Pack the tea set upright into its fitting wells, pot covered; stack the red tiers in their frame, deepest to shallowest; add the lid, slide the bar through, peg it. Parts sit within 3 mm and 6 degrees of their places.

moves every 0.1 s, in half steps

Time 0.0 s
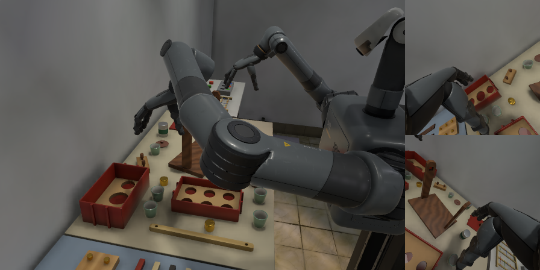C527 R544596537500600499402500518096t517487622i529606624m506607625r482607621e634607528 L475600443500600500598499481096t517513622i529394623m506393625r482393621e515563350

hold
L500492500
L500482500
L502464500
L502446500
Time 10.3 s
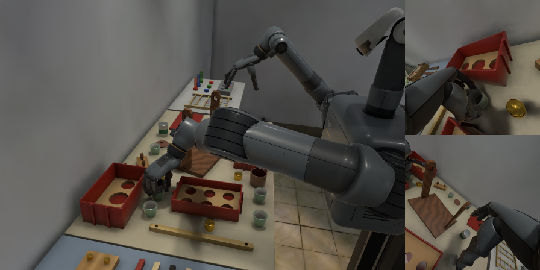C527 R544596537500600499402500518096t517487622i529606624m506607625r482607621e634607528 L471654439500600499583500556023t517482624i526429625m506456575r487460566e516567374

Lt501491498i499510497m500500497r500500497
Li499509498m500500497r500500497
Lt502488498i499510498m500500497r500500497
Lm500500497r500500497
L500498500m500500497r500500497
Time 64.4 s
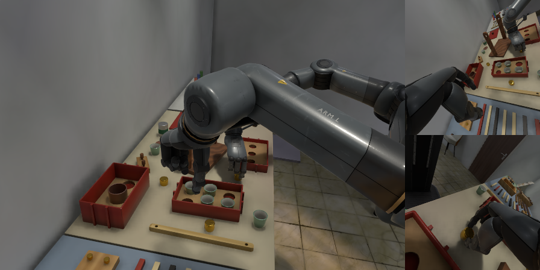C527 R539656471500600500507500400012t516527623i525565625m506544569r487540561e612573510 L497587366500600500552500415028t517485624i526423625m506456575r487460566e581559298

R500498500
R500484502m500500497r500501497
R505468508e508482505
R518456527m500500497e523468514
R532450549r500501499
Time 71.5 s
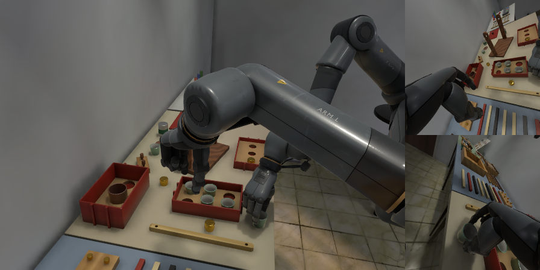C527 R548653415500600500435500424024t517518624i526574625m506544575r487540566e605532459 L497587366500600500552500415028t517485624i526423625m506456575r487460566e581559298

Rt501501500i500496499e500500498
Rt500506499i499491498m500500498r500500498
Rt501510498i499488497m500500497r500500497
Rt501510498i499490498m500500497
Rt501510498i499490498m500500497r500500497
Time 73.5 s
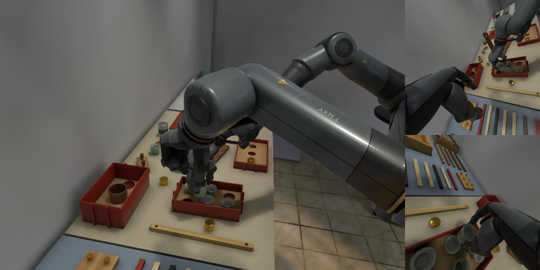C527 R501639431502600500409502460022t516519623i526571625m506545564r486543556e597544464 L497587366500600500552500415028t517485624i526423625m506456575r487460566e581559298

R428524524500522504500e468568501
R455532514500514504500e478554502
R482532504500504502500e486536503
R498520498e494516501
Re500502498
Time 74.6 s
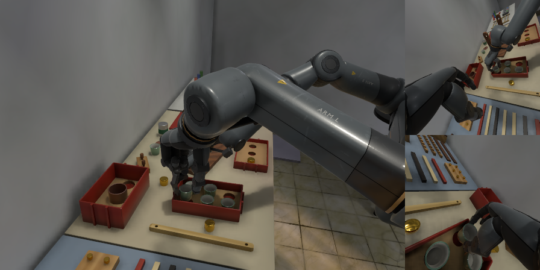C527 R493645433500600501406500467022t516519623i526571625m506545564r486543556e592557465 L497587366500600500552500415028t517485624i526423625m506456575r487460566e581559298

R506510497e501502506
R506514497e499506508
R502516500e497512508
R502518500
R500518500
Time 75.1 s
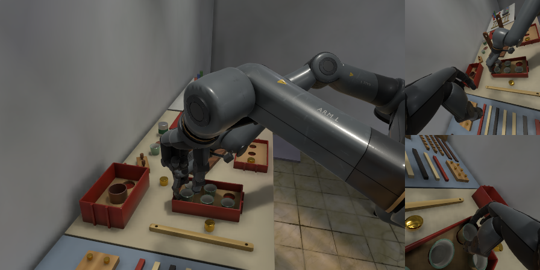C527 R494649433500600501406500467022t516519623i526571625m506545564r486543556e591559466 L497587366500600500552500415028t517485624i526423625m506456575r487460566e581559298

R500516500
R500514502e497514508
R500510500
hold
hold
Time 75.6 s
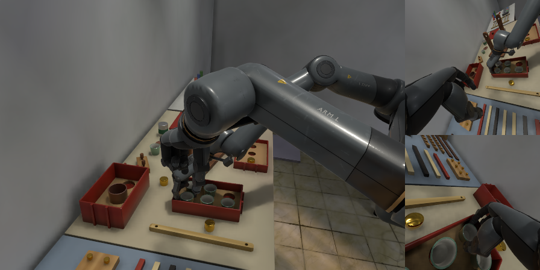C527 R494653433500600500406500467022t516519623i526570625m506545564r486543556e591561467 L497587366500600500552500415028t517485624i526423625m506456575r487460566e581559298

hold
hold
Rt503510498
hold
hold
R500498500t501505499i499495499
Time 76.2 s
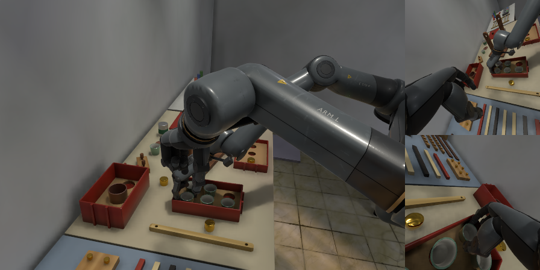C527 R493653433500600500406500467022t517519623i526570625m506545564r486543556e591561467 L497587366500600500552500415028t517485624i526423625m506456575r487460566e581559298

Rt499500500i500499500e501502506
Rt499499500i500501500
R502498502t499499500i500502500
Rt500498500i500503500
Rt500498500i500503500
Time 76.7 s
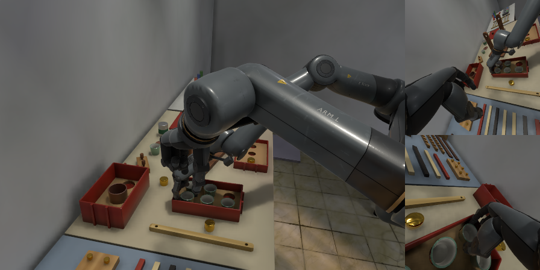C527 R494652433500600501406500467026t516517623i526572625m506545564r486543556e591561468 L497587366500600500552500415028t517485624i526423625m506456575r487460566e581559298

R500498500i500503500 Lt500497500i500502500
R500484500i500503500e503498514 L503506508500506500500t501495499i500504499m500500499
R502466500i500503500e508490525 L505516516500514500500t500498500i500502500m500500501
R504440504i500502500m500499503r500499503e514474527 L508526527500522500500m500500501
R506416505t501500500m500499507r500499505e520458522 L513534537500530500500m500500501
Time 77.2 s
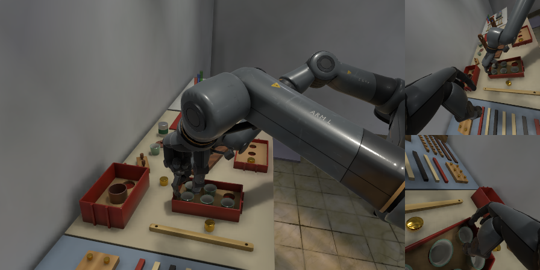C527 R494647433500600500406500467029t516515623i526576625m506545564r486543556e593558472 L497589369500600500546500411024t517481623i526426625m506456575r487460566e579559299

R511402511m500499507r500499505e526450526 L516540543500534500500
R516400517500502500500m500500506r500499506e531448527 L514542545500536500500m500500499
R522400524500504500500m500500505r500499505e537444531 L514542545500538500500
R529404532500504498500r500499504e541446533 L514542545500536500500
R535406537500506498500e547448534 L516544547500536500500
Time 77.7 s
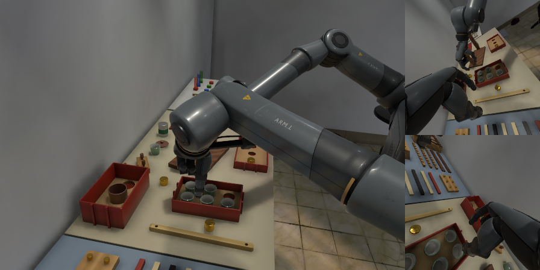C527 R498620438499600500405499469028t517515623i526576625m506543573r487540565e602543480 L501600381501600500513500401025t517482624i526426625m506456575r487460566e571558303

R540410541500506498500r500500501e551452534 L516544545500536500500
R540412545500506498500r500500501e553458534 L516542545502538500500
R540414545500506498500e553464534 L514542545502538500500
R544418548500506498500e555466533 L514542545500536500500
R549426554500506498500e559470535 L514542545500536500500
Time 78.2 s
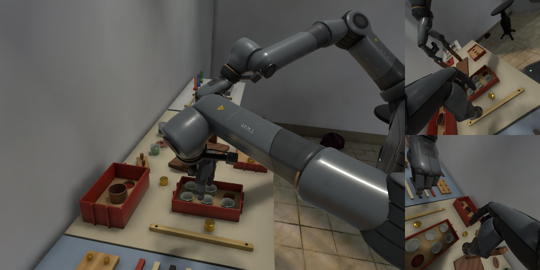C527 R510593451500600500403500475028t517515623i526576625m506543574r487540567e617531489 L506614394501600500474501403025t517482624i526426625m506456575r487460566e560559311

R556436561500506498500e566478538 L514544541500536500500
R560448567500506500500e570484542 L513546539500536500500
R567464572500506498500e574490544 L513546537500536502500
R569478576500506498500e576496544 L511550533500536502500
R571490580502508498500e578504543 L509560529500530500500
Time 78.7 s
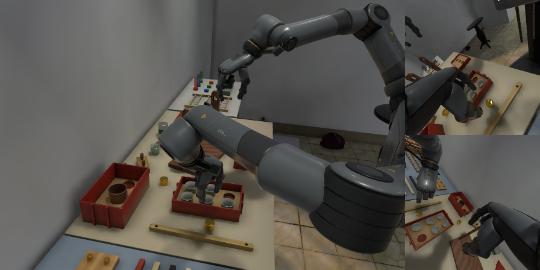C527 R525581467499600500402499480028t517515623i526576625m506543574r487540567e638527501 L509625404500600500445500416025t517482624i526426625m506456575r487460566e549563322

R571498580502506498500e578512541 L508572527500520500500
R571500580500506498500e578518539 L506582524500510500500
R571502580500506498500e577524535 L505586516
R571502580500506498500e577528531 L505570508
R571502578500506498500e575534528 L502546502
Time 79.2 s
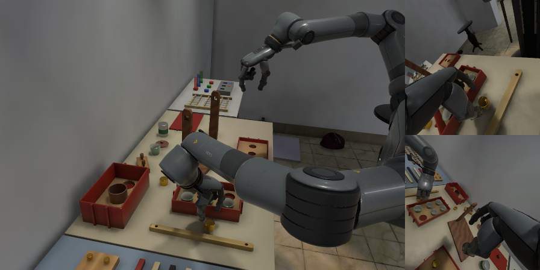C527 R545580489499600500401499486028t517515623i526576625m506543574r487540567e660532511 L511647410501600500434501425025t517482624i526426625m506456575r487460566e543570329

R573500580500506498500e575540526 L500524500
R573502580500506498500e572544520
R571504580500506498500e568546516
R571502580502506498500e563548513
R571502580502506498500
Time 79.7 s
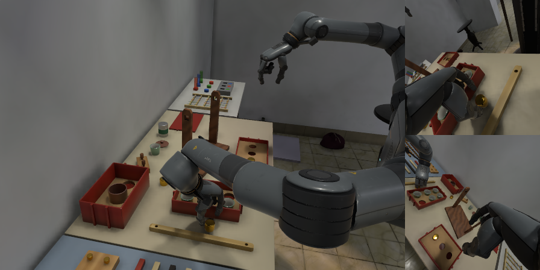C527 R567580512499600500400499492028t517515623i526576625m506543574r487540567e680545516 L511651410501600500435501424025t517482624i526426625m506456575r487460566e542571329

R571502580500506498500
R573504580500508498500
R573506580500508498500
R573508580500506498500
R571510578500506496500
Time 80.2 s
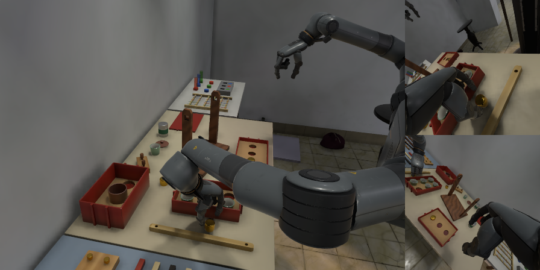C527 R587581534499600499400499498028t517515623i526576625m506543574r487540567e694559516 L511651410501600500435501424025t517482624i526426625m506456575r487460566e542571329

R567510574502506498500
R560512569502506498500e524534494
R542520547
R520526520
R507520507
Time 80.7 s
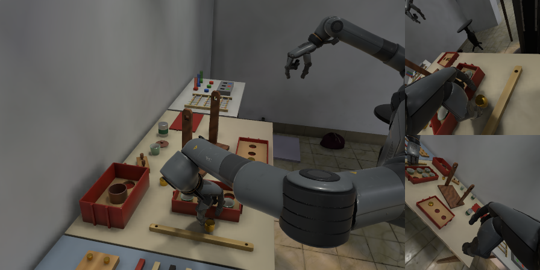C527 R600586548500600500400500501028t517515623i526576625m506543574r487540567e700567515 L511651411501600500435501424025t517482624i526426625m506456575r487460566e542571329

hold
hold
hold
L502508498
L500518498t500497500i500503500
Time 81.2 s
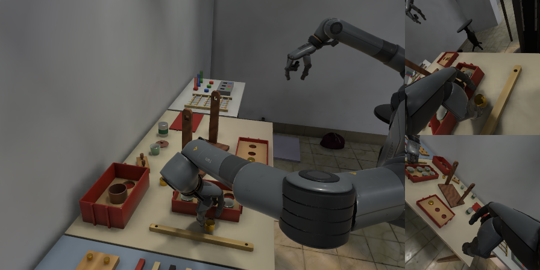C527 R600587548501600500400501501028t517515623i526576625m506543574r487540567e700567515 L511652410501600500435501424025t517482624i526426625m506456575r487460566e542572329

L500524498t500491500i499509500
L500520498500502502500t500493500i499507500
L500512498t500495499i499505499m500500499
Lt500499500i500502500m500500501
Lm500500501
Lt501495499i500506499m500500499r500500499
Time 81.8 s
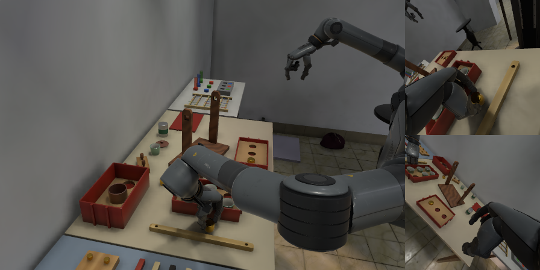C527 R600586548501600500400501501028t517515623i526576625m506543574r487540567e700567515 L511656410500600501434500425013t517475623i525434625m506457574r487460566e542573330

Lt501491498i499509497m500500497r500500497
Lt501490498i499510497
Lm500500497r500500497
Lt501495499i500505499m500500497r500500497
L500498500t501496499i500504499m500500497
L500482502m500500497r500499498
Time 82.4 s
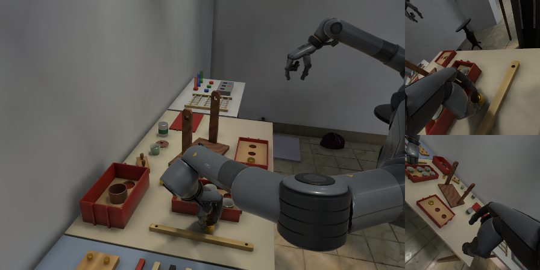C527 R600587548501600500400501501028t517515623i526576625m506543574r487540567e700567515 L511656410500600500434500425012t516474623i525435625m506457569r487460561e542573330

L502462504
L507438513r500499499
L515422529
L525432556e496476518
L537456579e487482535
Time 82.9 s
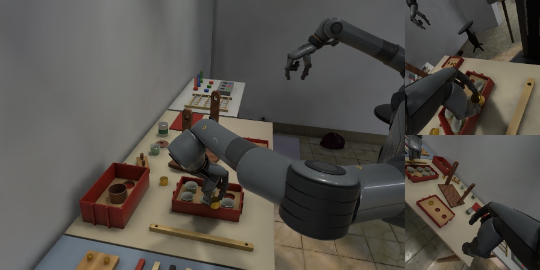C527 R600586548501600500400501501028t517515623i526576625m506543574r487540567e700567515 L516639419500600500434500425012t516475623i525435625m506456568r487459560e543568330

L542480595e480492550
L545500598e477502558
L545508598t501495499e477506564
L545508598t501494499i499506499m500499499e480506570
R500500500 L545508596t501493499m500499498r500499499e484504574
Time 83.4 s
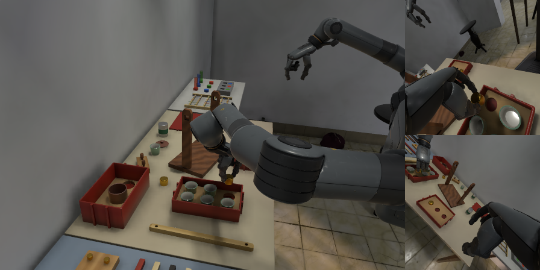C527 R600586548501600500400501501028t517515623i526576625m506543574r487540567e700567515 L528639446500600499434500425012t516474623i525435625m506456567r487459560e537568347

L545508598t501492498i499508498r500499498e489504577
L545510598502502500500t502491498i499509497m500500498r500499498e493508581
L543510599t502490498i499510497m500500498r500500498e498510587
L543510599502500502500r500500498e503510586
L545508596e509510586
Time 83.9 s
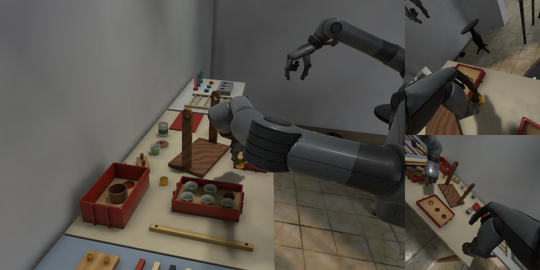C527 R600587548501600500400501501028t517515623i526576625m506543574r487540567e700567515 L541642474500600500433500426012t516474623i525435625m506455564r486458557e535570371

L545508598e516514589
L545508598e522518590
L545510598e530520592
L545510596502502502500e540518591
L542508595e548520592
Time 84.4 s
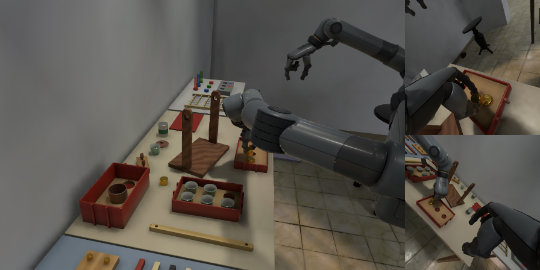C527 R600587549501600500400501501028t517515623i526576625m506543574r487540567e700567515 L554644501500600500432500426012t516474623i525435625m506456564r486458556e543575397

L538510587e551528584
L525520558e539526559
L510528527
L501520508t502492499i499508498m500499499
Lt502495499i499505499
